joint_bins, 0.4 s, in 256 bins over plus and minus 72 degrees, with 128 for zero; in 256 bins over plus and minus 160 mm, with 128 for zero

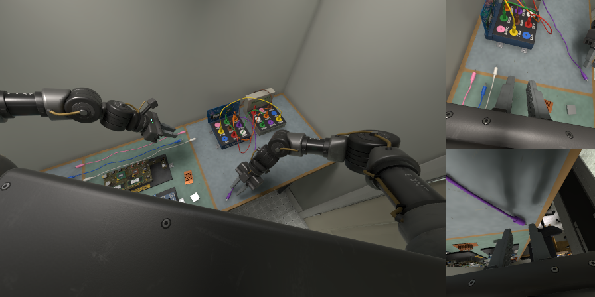R joints 62 14 -108 86 -48 13 -160, 324 -2 48, -49 44 -75, -67 -75 0, 27. L joints 83 70 -115 122 -24 -9 -107, 456 292 212, 36 -53 -77, -82 -57 0, 21. Torso joints 880. Base. Head 12 60. Camera 115 13 759, 49 10 -87, 20 -98 0

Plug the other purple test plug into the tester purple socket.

125 126 127 127 129 126 128 62 128 128 128 128 128 128 128 48 128 128 128 128 128 128
